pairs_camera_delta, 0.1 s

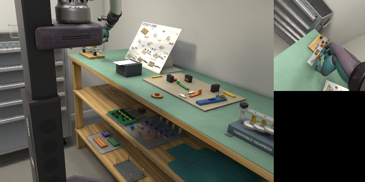R -230 -332 1727, -4 93 36, -69 -29 66, 8, tips 17 31 107, 18 61 109, 7 45 63, -10 43 56, -22 42 51. Base. Camera 1301, 4 -93 -36

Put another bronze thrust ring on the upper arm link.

position x=-2 y=+14 z=+7 rotation rx=+0.2 ry=-0.3 rz=+0.0 grip=-8 thumb thumb_x=-1 thumb_y=+5 thumb_z=-3 index index_x=+1 index_y=-7 index_z=-4 middle middle_x=+0 middle_y=-1 middle_z=+1 ring ring_x=+0 ring_y=+0 ring_z=+0 little little_x=+0 little_y=+0 little_z=+0 | base forward=+0 left=+0 turn_left=+0.0
